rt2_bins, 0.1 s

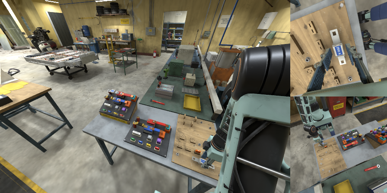R 353 -71 42, 0 0 -100, -100 4 0, 46. Base. Camera 2 168 691, 75 30 -59, 37 -93 0

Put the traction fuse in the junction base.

0 128 128 126 128 129 128 170 128 128 128
